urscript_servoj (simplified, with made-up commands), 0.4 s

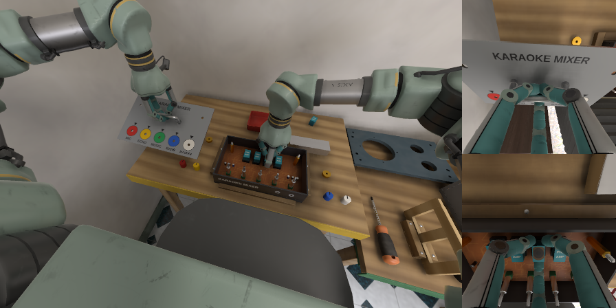R joints 100 14 -107 98 -108 89 -5, 473 -16 36, 0 0 -100, -50 -87 0, 27, tips 0 -15 146, 12 7 146, -31 18 146. L joints 116 59 -104 110 -113 114 -48, 441 325 160, 0 0 -100, 50 -87 0, 0, tips 0 7 146, 5 -2 146, -6 -3 145. Torso joints 266. Base. Camera 99 21 494, 59 16 -79, 25 -97 0
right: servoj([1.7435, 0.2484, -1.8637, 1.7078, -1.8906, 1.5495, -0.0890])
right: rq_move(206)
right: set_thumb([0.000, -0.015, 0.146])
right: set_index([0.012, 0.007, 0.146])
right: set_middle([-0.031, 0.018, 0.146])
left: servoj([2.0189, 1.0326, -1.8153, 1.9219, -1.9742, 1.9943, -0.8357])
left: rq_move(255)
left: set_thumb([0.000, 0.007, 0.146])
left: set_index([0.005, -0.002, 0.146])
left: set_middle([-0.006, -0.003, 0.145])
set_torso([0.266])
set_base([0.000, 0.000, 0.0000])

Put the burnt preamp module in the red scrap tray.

right: servoj([1.7575, 0.2498, -1.8572, 1.7128, -1.8813, 1.5593, -0.0925])
right: rq_move(233)
right: set_thumb([0.000, -0.001, 0.138])
right: set_index([-0.008, -0.004, 0.133])
right: set_middle([-0.008, 0.005, 0.137])
left: servoj([2.0220, 1.0329, -1.8150, 1.9220, -1.9733, 1.9976, -0.8373])
left: rq_move(236)
left: set_thumb([0.000, -0.009, 0.136])
left: set_index([-0.015, 0.008, 0.131])
left: set_middle([0.013, 0.007, 0.131])
